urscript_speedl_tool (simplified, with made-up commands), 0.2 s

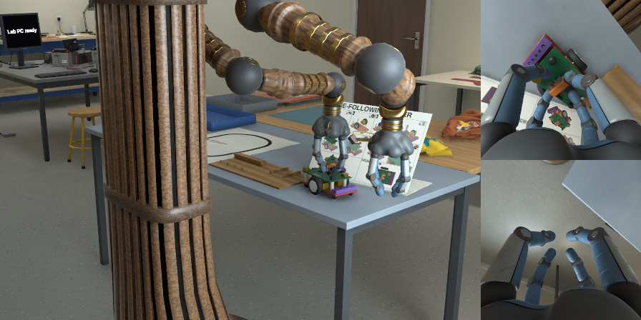R 429 567 1709, 0 100 0, 87 0 50, 38, tips 0 -29 179, 29 0 179, 0 29 179, -29 0 179. L 302 588 2035, -2 100 2, -85 -1 -52, 41, tips 0 23 184, 38 0 179, -1 -38 183, -37 0 178. Base. Camera 1467, 0 27 96, 100 1 0

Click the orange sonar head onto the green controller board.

right: speedl(in_tool([0.000, 0.000, 0.000, 0.00, 0.00, 0.00]), a=5)
right: rq_move(206)
right: set_thumb([0.000, 0.000, 0.000])
right: set_index([0.000, 0.000, 0.000])
right: set_middle([0.000, 0.000, 0.000])
right: set_ring([0.000, 0.000, 0.000])
left: speedl(in_tool([0.004, -0.002, -0.012, 0.00, 0.00, 0.00]), a=5)
left: rq_move(221)
left: set_thumb([0.000, 0.000, 0.000])
left: set_index([0.000, 0.000, 0.000])
left: set_middle([0.000, 0.000, 0.000])
left: set_ring([0.000, 0.000, 0.000])
set_base([0.000, 0.000, 0.00])
